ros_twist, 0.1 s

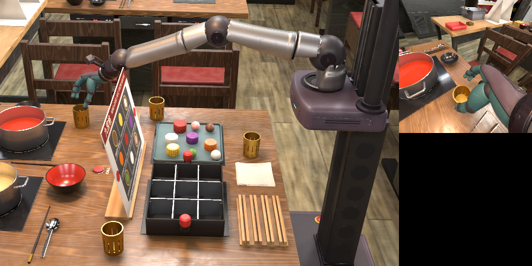R 888 -112 105, 41 29 -86, 58 -81 0, 70, tips 15 4 124, 24 89 126, 6 89 125, -10 40 66, -22 39 60. Base. Camera 473 1589 1060, -1 -84 -54, -100 -1 3

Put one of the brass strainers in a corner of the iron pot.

twist: {linear: {x: 0.000, y: 0.002, z: -0.059}, angular: {x: 0.00, y: 0.01, z: -0.09}}
gripper: {position: 0.070}
thumb: {thumb_x: 0.000, thumb_y: 0.000, thumb_z: 0.000}
index: {index_x: 0.000, index_y: 0.000, index_z: 0.000}
middle: {middle_x: 0.000, middle_y: 0.000, middle_z: 0.000}
ring: {ring_x: 0.000, ring_y: 0.000, ring_z: 0.000}
little: {little_x: 0.000, little_y: 0.000, little_z: 0.000}
cmd_vel: {linear: {x: 0.000, y: 0.000}, angular: {z: 0.00}}
